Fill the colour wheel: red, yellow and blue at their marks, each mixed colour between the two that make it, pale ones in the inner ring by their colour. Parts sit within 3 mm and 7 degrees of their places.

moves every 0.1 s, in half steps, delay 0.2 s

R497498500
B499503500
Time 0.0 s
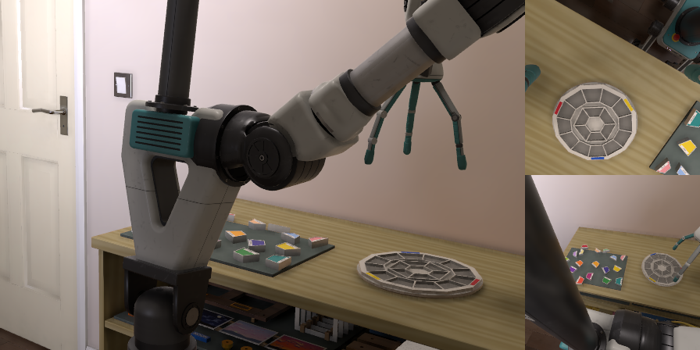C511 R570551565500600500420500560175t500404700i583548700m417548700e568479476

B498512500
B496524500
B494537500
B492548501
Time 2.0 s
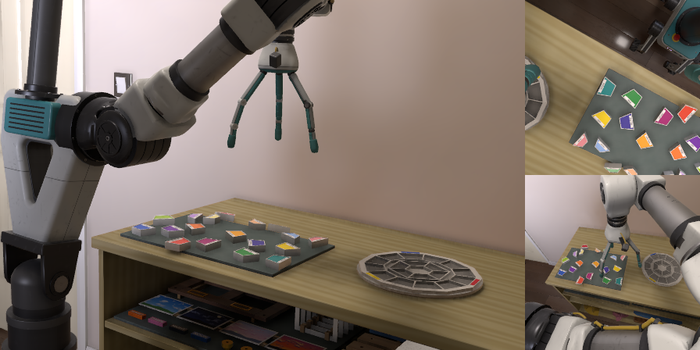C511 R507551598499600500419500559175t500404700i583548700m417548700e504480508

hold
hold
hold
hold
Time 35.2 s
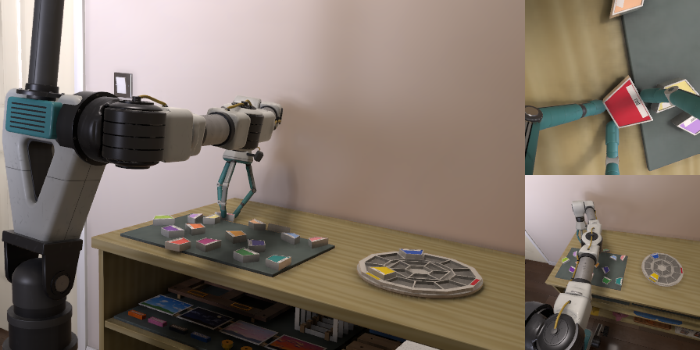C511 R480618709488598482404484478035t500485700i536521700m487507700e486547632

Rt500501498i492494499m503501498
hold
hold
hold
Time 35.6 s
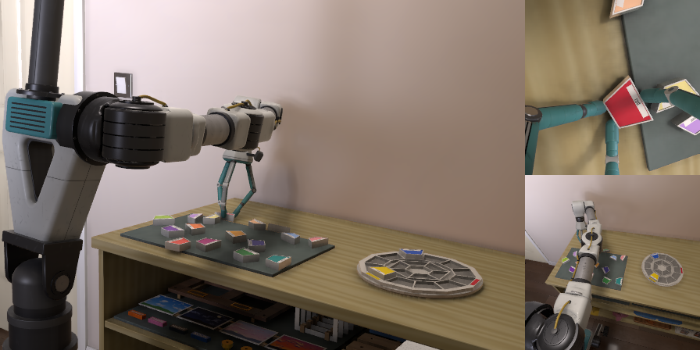C511 R480618709488598482404484478034t500485699i536521700m488506699e486547632

R497474497
R497450497
R502428493
R506428486
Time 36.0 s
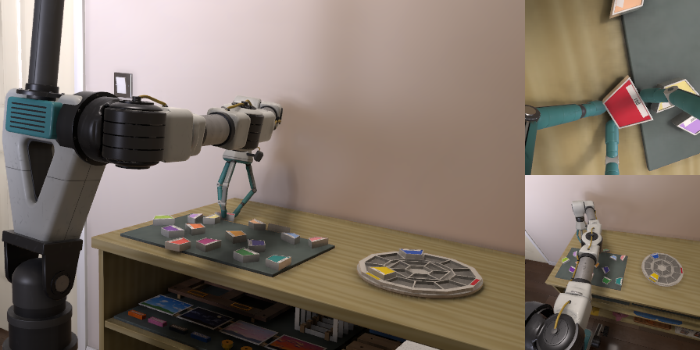C511 R480618709488598482404484478034t500485698i536520700m488506698e486547632

R507446487
hold
hold
hold
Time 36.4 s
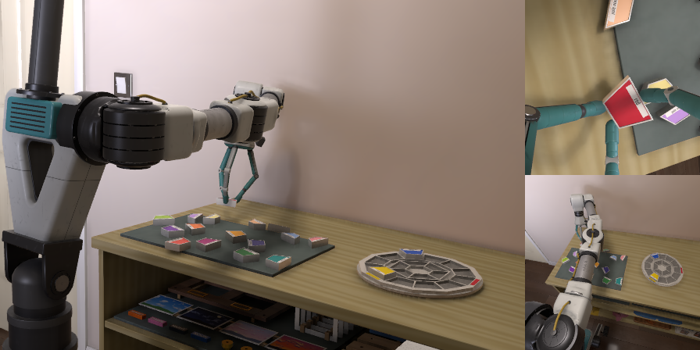C511 R482607708488598483404484478034t500485698i536520700m488506698e488541631

hold
R502498493500498500500
R510498485500496500500
R532498464503490500500
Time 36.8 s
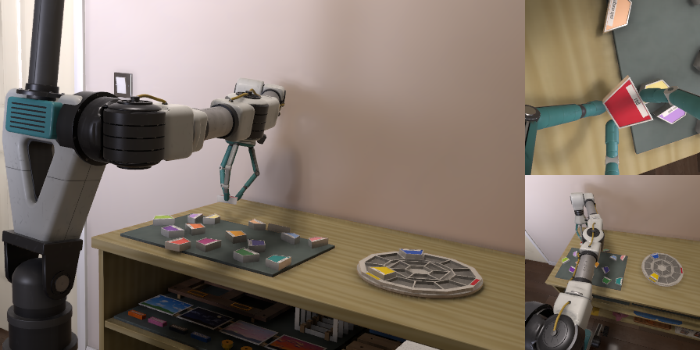C511 R482606708488598482404484478034t500485698i536520700m488506698e488541631

R555496442504482502500
R584496417507476502500
R603496399508470503500
R611498388508468503500
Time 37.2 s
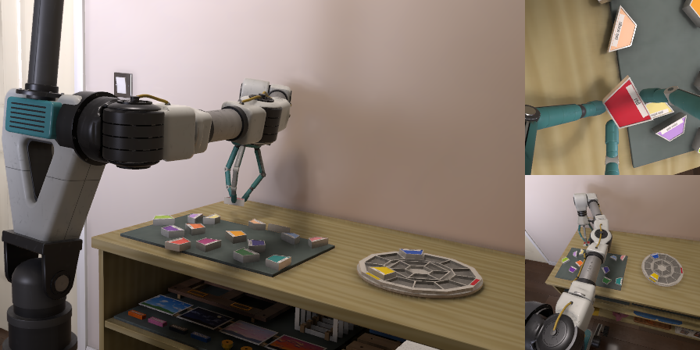C511 R488606702489598483405484471034t500485698i536520700m488506698e496542626

R616498384507466502500
R616498384507464502500
R616496384507464502500
R616496384507464502500
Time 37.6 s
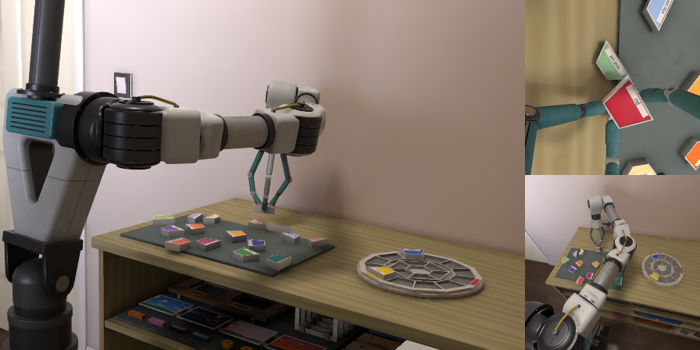C511 R507606684490599487413485454034t500485698i536520700m488506698e516544608

R616496384506466500500
R616496384506466500500
R616496384506464500500
R617496385506464500500
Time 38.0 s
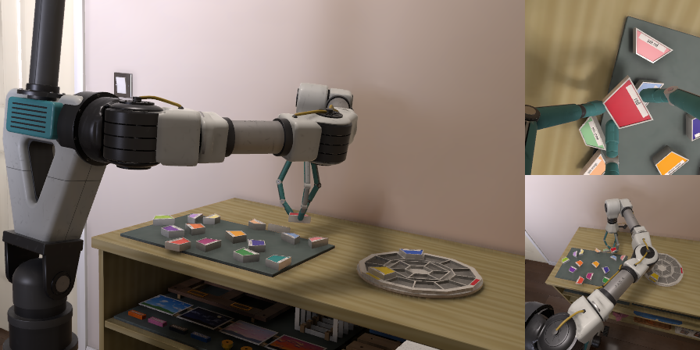C511 R527606665492599489424487436034t500485698i536520700m488506698e529545587

R617496385506464500500
R616496387506466497500
R614496385506466497500
R616496384506464497500
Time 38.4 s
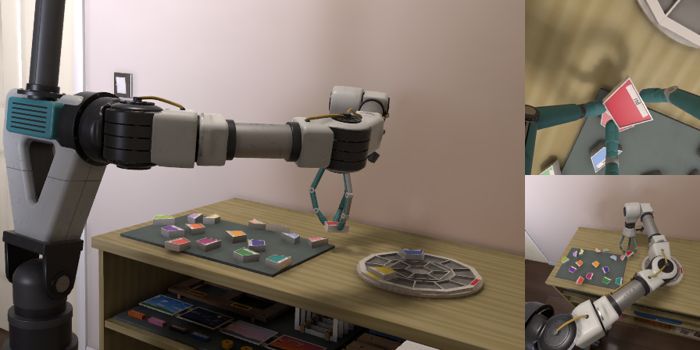C511 R547606646494599492439490422034t500485698i536520700m488506698e535545567

R616496384506464497500
R619496384506464497500
R617496385506464497500
R617496385506464497500
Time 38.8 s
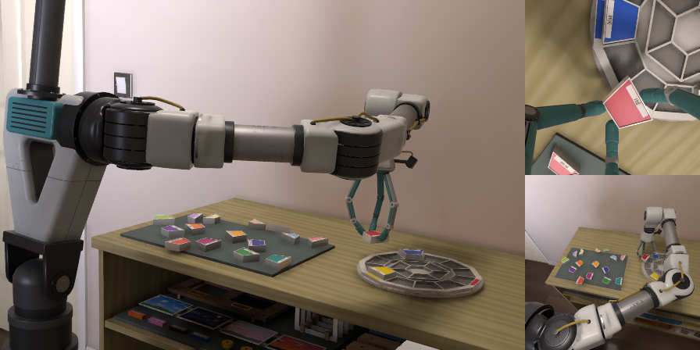C511 R567606628496600495456493411034t500485698i536520700m488506698e538544550

R614498385504464496500
R613502387504464496500
R607506392504466496500
R591510407504472496500
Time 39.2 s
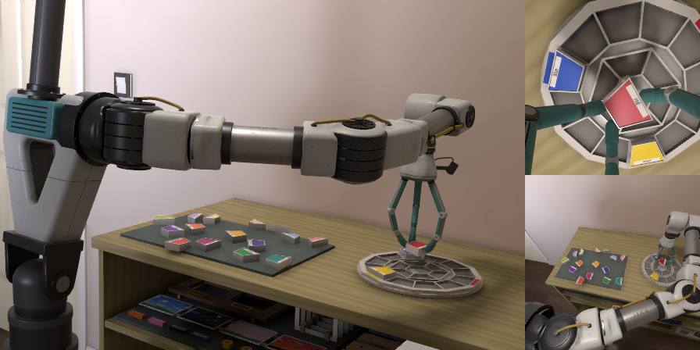C511 R588606609498600497475497403034t500485698i536520700m488506698e537543539

R570512428503478497500
R545510454502486496500
R522508476500492497500
R507504490
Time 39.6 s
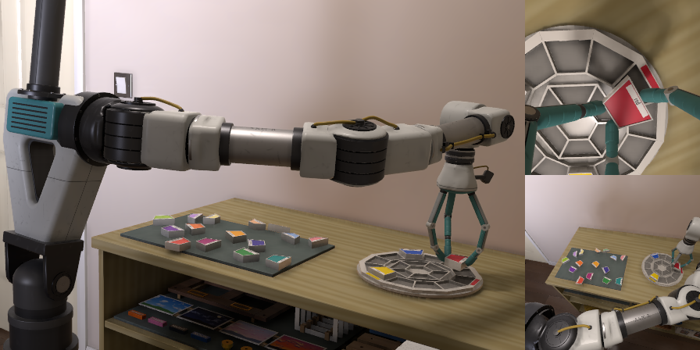C511 R603608594499600500490500400034t500485698i536520700m488506698e537543534

hold
hold
hold
hold
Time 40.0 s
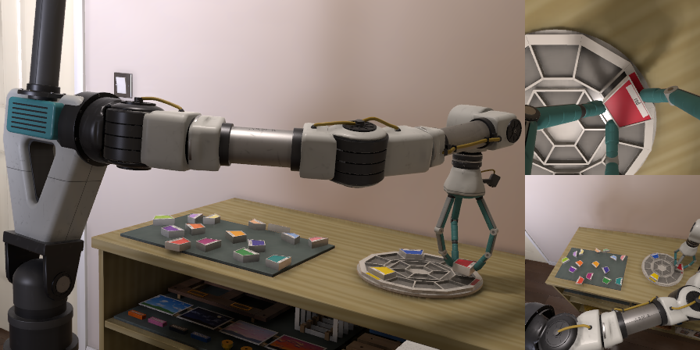C511 R605610592500600500493500400034t500485698i536520700m488506698e537544534

hold
hold
R494494503
hold
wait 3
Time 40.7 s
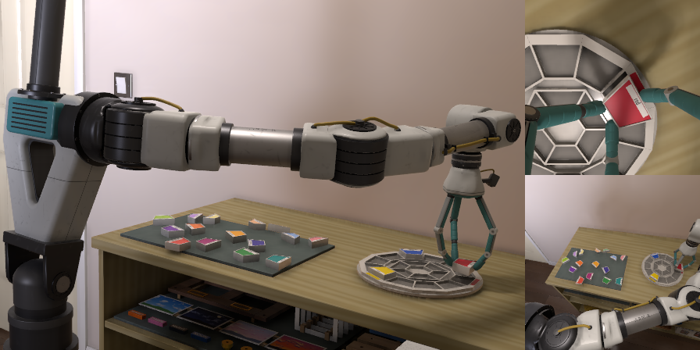C511 R605609592500600500493500400034t500485698i536520700m488506698e537544534

R496504501
R494512500
R494522500
R496528498
R496526498
R497520500
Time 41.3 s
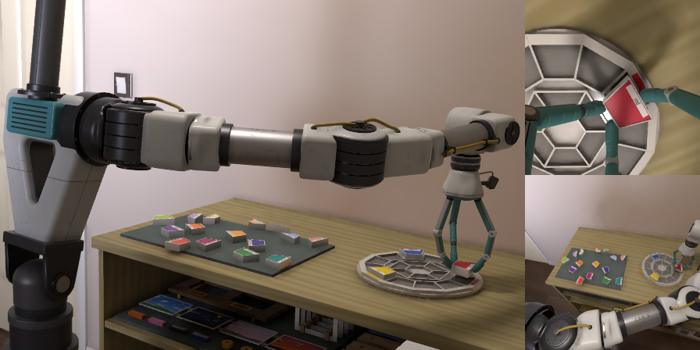C511 R605611593500600500493500400034t500485698i536520700m488506698e537544533

hold
hold
R496498498
hold
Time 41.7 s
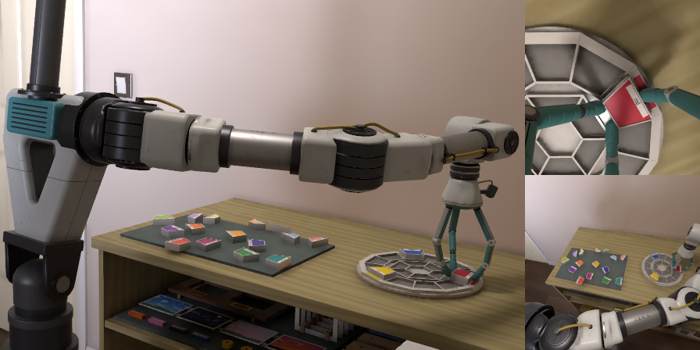C511 R605616593500600500493500400034t500485698i536520700m488506698e537546533

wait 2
Rt500494500i505503500m495503500
Rt500495500i508505500m496502499
Rt500495500i508505500m496502499
Rt500497500i504502500m496503500
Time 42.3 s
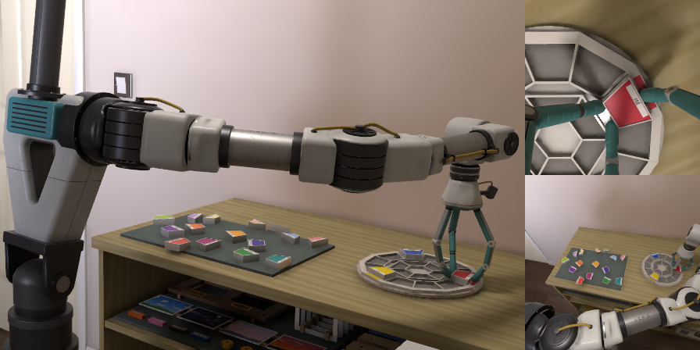C511 R605616592500600500493500400039t500482698i538522700m485508698e537546533

Rt500498501i499499500m497502502
Ri497498500
hold
hold
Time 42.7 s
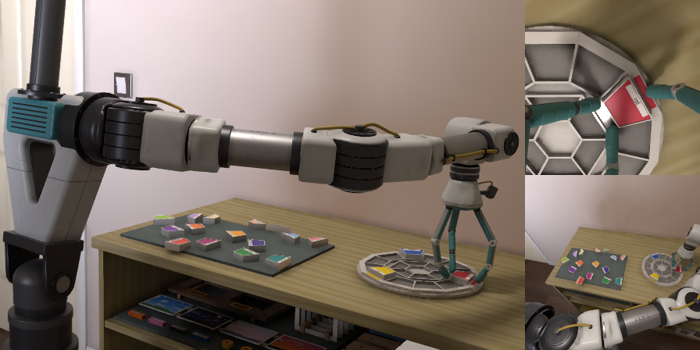C511 R605616592500600500493500400049t500478699i543524700m481511699e537546533

hold
R496490501
R496480501
R489466503501498501500
R479456507500496500500
R450452517500488500500
